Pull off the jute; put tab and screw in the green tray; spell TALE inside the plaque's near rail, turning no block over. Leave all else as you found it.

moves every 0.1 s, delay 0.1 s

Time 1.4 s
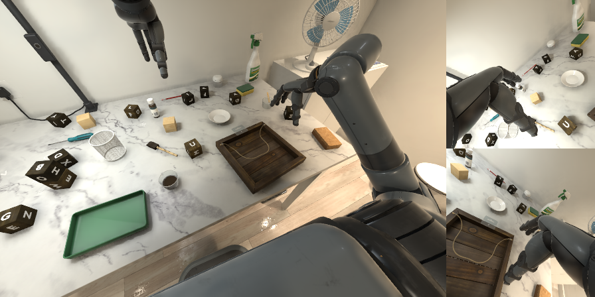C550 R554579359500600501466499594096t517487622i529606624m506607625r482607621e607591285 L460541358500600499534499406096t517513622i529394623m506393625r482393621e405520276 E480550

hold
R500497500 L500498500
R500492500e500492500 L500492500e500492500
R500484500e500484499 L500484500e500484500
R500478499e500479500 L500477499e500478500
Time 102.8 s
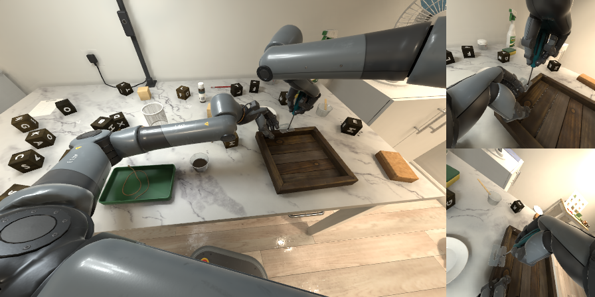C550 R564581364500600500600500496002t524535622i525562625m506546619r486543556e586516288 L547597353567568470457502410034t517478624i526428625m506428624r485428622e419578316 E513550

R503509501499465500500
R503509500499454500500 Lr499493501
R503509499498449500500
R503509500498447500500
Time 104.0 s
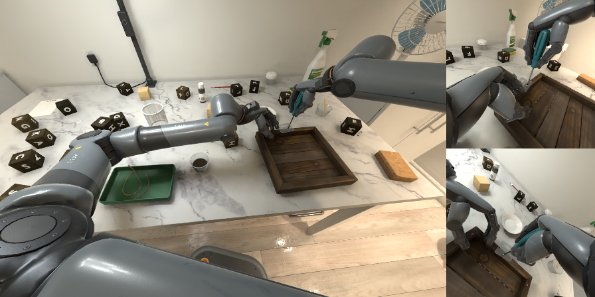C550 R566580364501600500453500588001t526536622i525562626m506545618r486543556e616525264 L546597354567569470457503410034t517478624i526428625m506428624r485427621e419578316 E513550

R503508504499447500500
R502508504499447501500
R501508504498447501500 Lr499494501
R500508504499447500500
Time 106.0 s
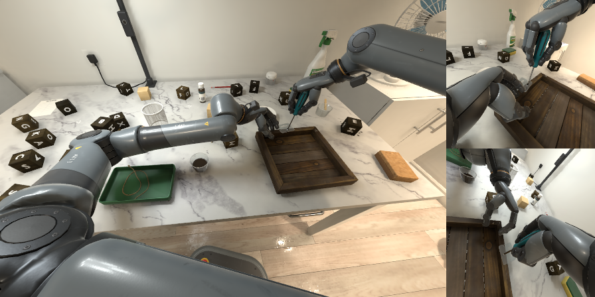C550 R566580365501600499425502566002t524535622i525562625m506546619r486543556e615530268 L546597354567569470457503410034t517478624i526428625m506428624r485428622e419578316 E513550

R500505500501543500500e504481481
R500505501501543500500 Lr499493501
R500505501501544500500
R499505501500546499500
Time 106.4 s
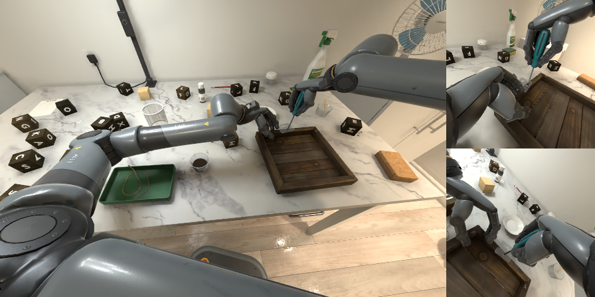C550 R566580364500600499480501598002t524535622i525562625m506546619r486543556e616524262 L546597354566569470457502410034t517478624i526428625m506428624r485428621e419578316 E513550

R499505502500549499500
R499505503501552499500e482492524
R499504503501554498500e474490531
R500504504500555498500e468493536
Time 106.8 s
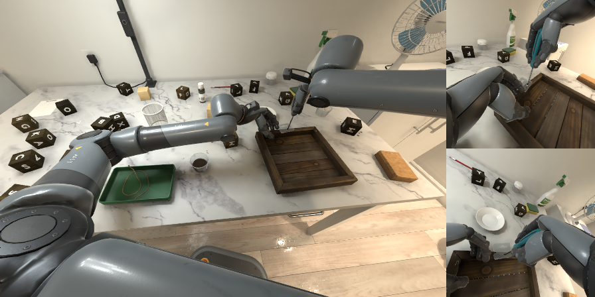C550 R564580364500600500553501585002t524535622i525561625m506546619r486543556e609521272 L546597354566569470457502410034t517478624i526428625m506428624r485428621e419578316 E513550

R500504504500555498500t499517494i499485495e463495537
R500503504500554498500e458494535
R501503503500552498500e459498531
R501503503500543498500
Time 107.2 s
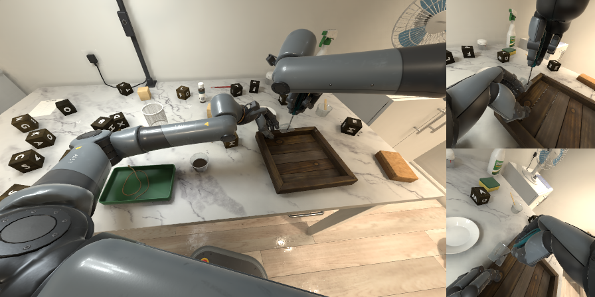C550 R564580364499600500595501530002t524535622i525562625m506546619r486543556e597519283 L546597353567568470457502410034t517478624i526428625m506428624r485428621e419578316 E513550

R501502502500530498500e474501516
R502502502500516499500
hold
hold
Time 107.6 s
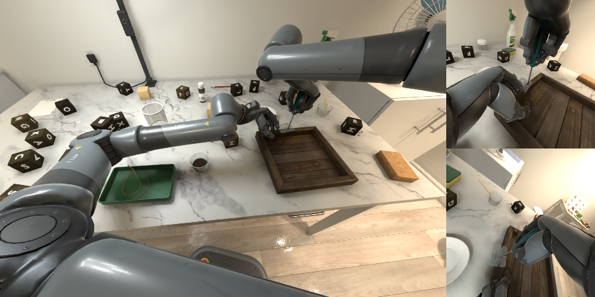C550 R564580365500600500600500493002t524535622i525562625m506546619r486543556e586519290 L547597353567568470457502410034t517478624i526428625m506428624r485428621e419578316 E513550

hold
R501505501500495499500
R500507500499487499500
R500508499499474500500
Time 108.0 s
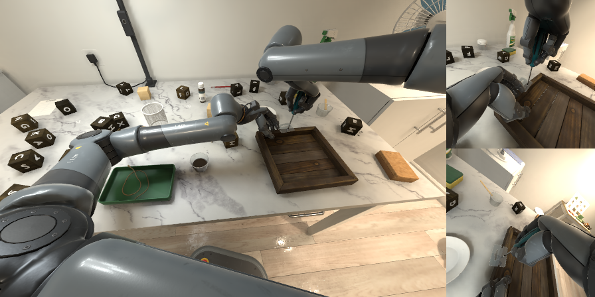C550 R564580365500600500600500502001t525536622i525562625m506545618r486543556e588518289 L547597353567568470457502410034t517478624i526428625m506428624r485428621e419578316 E513550

R501508499499460500500
R502508499498451500500
R503509499498448500500
R503509499498447501500
